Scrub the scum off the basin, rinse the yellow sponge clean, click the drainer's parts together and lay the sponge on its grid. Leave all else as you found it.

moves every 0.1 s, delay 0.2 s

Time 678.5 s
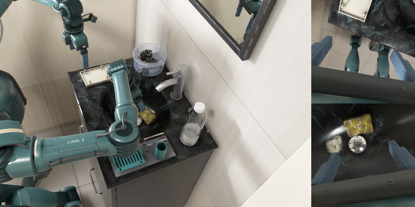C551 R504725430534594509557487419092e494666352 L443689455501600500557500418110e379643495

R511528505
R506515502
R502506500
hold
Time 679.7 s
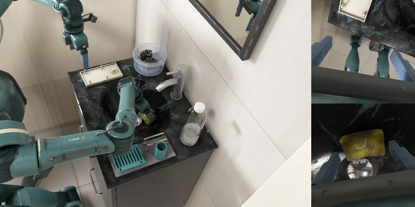C551 R515750436538592509558484420092e490679359 L443689455501600500557500418110e379643495

R504509501
R502505500
hold
hold
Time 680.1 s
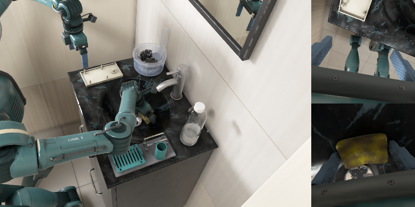C551 R517754436538592510559484421091e488682361 L442689455501600500557500418110e379643495

hold
R501502500499501499473
R500500500
hold
R499497499
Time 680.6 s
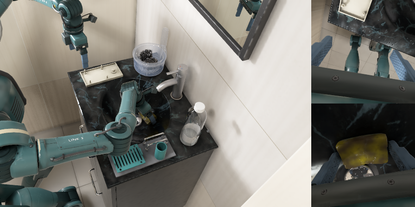C551 R517755436538592510559484421087e489682360 L443689455501600500557500418110e379643495

R496489498
R492481498500501501497
R486478500503501505500
R480481503506502509500
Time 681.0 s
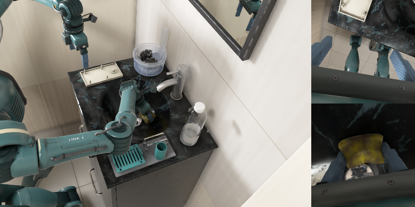C551 R516753436539592509558483420065e489681360 L443689455501600500557500418110e379643495

R479489506507503511500
R480496509508504513500
R481501509509504514500
R481502509509503515500
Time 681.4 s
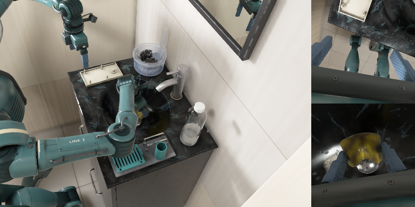C551 R509745438529594515557496418062e491678356 L443689455501600500557500418110e379643495

R481502509509503514500
R482502509509504514500
R482501509509504514500
R484501508508503512500
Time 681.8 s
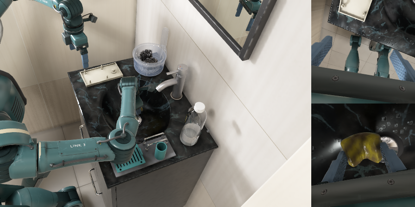C551 R501746442510595528551519416062e491682353 L443689455501600500557500418110e379643495

R490501505505502507500
R497500502502501503500
hold
hold
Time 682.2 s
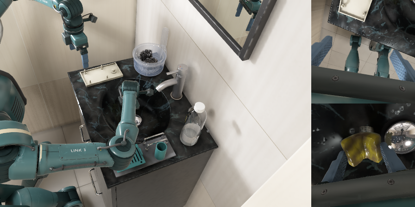C551 R494746446497592539543537417062e491686350 L443689455501600500557500418110e379643495

hold
hold
R499500499
R499501499
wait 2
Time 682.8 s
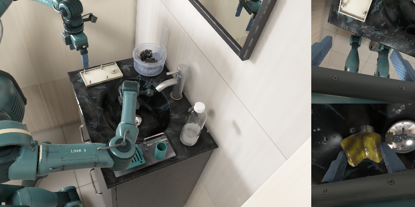C551 R494746446496592540542537417062e491686350 L443689455501600500557500418110e379643495

hold
R499508504
R498516507
R498519508
R497516506
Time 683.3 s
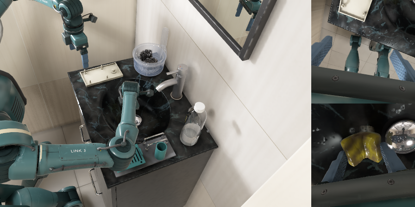C551 R494748446496592540542537417062e490687351 L443689455501600500557500418110e379643495

R486508497
R479499490
R495499498
R518504510
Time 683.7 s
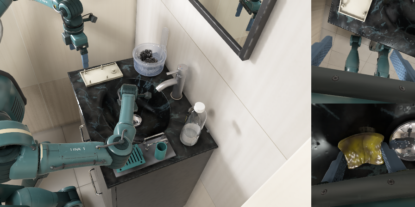C551 R492754448496592540542537417063e489690353 L443689455501600500557500418110e379643495

R529503517
R527500514
R505499503
R482501490
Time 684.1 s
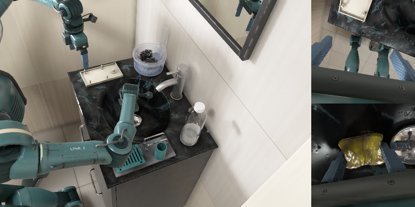C551 R496755450496592539542537417063e488690356 L443689455501600500557500418110e379643495

R471499484
R473496485
R494500497
R518505510 L502500500500500499460
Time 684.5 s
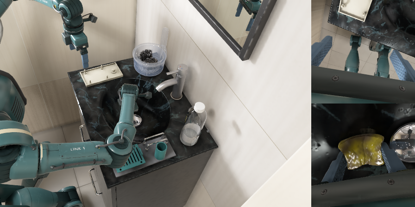C551 R492754448497592540542537417063e489690353 L443689455501600500557500418110e379643495

R529503517 L515499500499499494460
R527499515 L529498500497499489460
R506499503 L539496500496498485460
R482502490 L544495499496498482460
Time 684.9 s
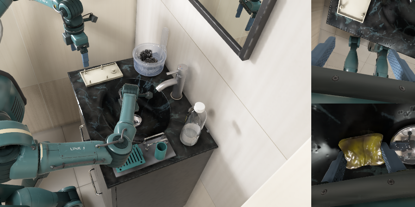C551 R496755450496592539542537417063e488690356 L445689455504600499557497418095e380643495

R470500484 L545495499496498481460
R473496485 L545495499496498481468
R495499497 L546495500496498481500e509505498
R518504510 L546494500496498481500e509506498
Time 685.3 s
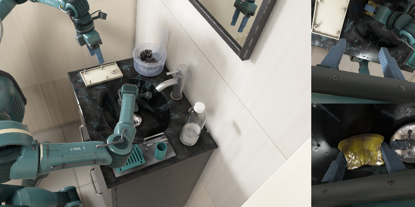C551 R492754448497592540542537417063e489690353 L463687454528596493556477421059e383646494

R528503517 L546494500496498481500
R527500515 L545494500495497481500
R506499503 L545493500495497481500
R484500491500500499500 L545493500496498481500
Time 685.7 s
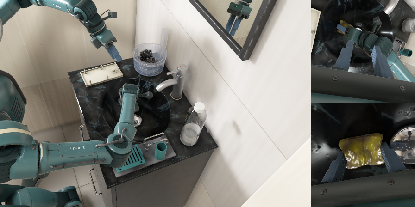C551 R496755450496592539542537417063e488690356 L483684453553584487550457424036e388649493

R485491485499498495500 L546494499496498481500
R498480485497497491500 L548497498496498482500
R507476483496496487500 L550505497497498486500
R510479481495496484500 L548513496498499491500
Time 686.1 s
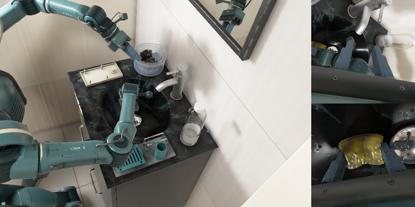C551 R494753448499592539544535418063e489688354 L503682451574566483538439430036e394656491

R511483479495495483500 L539516495499499495500
R511486480494495483500 L527515496
R511488481495496484500 L514509498
R510489483496496486500
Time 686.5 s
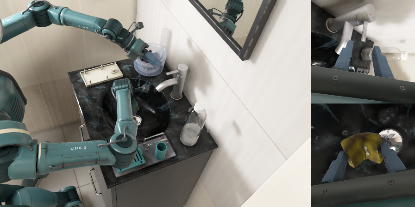C551 R497744440517593532555518419062e493680349 L522686449582554482530432434036e406662483

R506494489497497492500
R502498497
hold
hold
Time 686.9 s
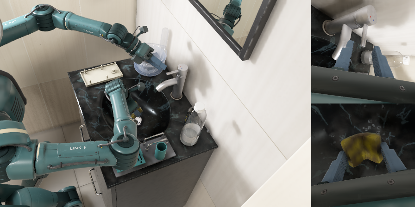C551 R501739433533591527562501421062e494675346 L526688448583553482530431434036e409664480

hold
hold
R508498503503497497500 L509506498
R516496507507494493500 L518511496
R520495508509492492500 L521514494
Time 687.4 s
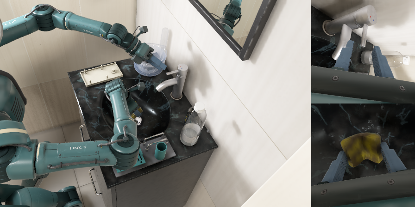C551 R501739433533590527562500422062e494675346 L526688448583553482530431434036e409664480

R520494508509491492500 L518512495500500500464
R520493509509491492500 L510507497
R519494509510492492500
R518495508509492492500
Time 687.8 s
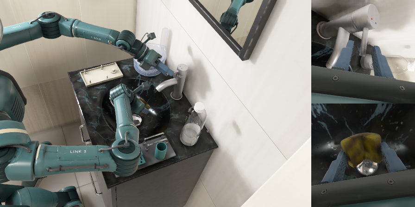C551 R510737436540582542571501430062e495675342 L534694446583554482530431434031e415667473

R516495506508493493500
R510496504 L500500500
R503498501502499499500 L501499498500500499500
L502496499494497500500
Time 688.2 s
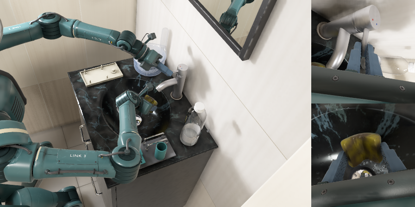C551 R518735439543571555579500438062e496677337 L534694446582554483531431434010e415667472

L503492500488493501500
L504489501484490502500
L504489502483489502500
L504490503484489501500
